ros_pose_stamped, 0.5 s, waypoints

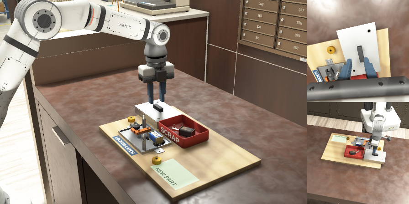R 621 -208 89, -1 0 -100, 86 -51 -1, 30. Camera -272 -832 560, 74 53 -40, 57 -82 -2
pose: {position: {x: 0.6207, y: -0.2076, z: 0.0890}, orientation: {x: -0.868, y: -0.496, z: 0.005, w: 0.004}}
gripper: {position: 0.0296}

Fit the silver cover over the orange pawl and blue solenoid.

pose: {position: {x: 0.6312, y: -0.2052, z: 0.0883}, orientation: {x: -0.838, y: -0.545, z: 0.001, w: 0.002}}
